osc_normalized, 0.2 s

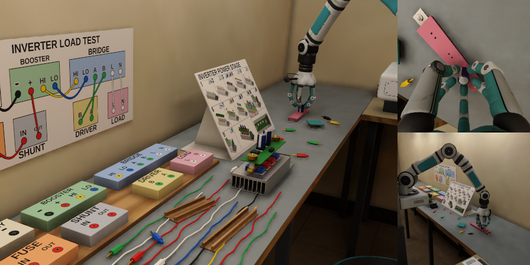R 520 -319 49, 0 0 -100, 0 -100 0, 34, tips 0 -25 147, 23 -8 146, 15 20 146, -14 20 146, -24 -8 146. Base. Camera 37 1657 523, 43 -85 -30, -89 -46 5

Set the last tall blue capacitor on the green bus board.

[0.000, 0.000, 0.000, 0.000, 0.000, 0.000, 0.63, 0.000, 0.015, 0.000, -0.020, 0.006, 0.000, -0.010, -0.013, 0.002, 0.006, -0.020, 0.000, 0.020, 0.006, 0.000, 0.000, 0.000, 0.000]
